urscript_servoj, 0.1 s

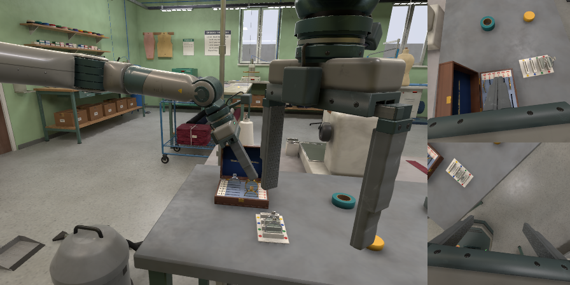R joints 93 42 -83 89 -88 98 -133, 666 -282 206, 0 0 -100, 0 -100 0, 128. L joints 82 19 -91 66 -101 54 -168, 839 45 76, 39 -31 -87, -61 -79 1, 0. Torso joints 743. Camera 431 -465 364, 47 84 -29, 87 -48 1
servoj([1.6153, 0.7350, -1.4516, 1.5516, -1.5426, 1.7182, -2.3193]) # right
rq_move(0) # right
servoj([1.4356, 0.3343, -1.5822, 1.1538, -1.7637, 0.9488, -2.9378]) # left
rq_move(255) # left
set_torso([0.743])

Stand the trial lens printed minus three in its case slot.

servoj([1.4265, 0.3340, -1.5859, 1.1520, -1.7708, 0.9395, -2.9346]) # left
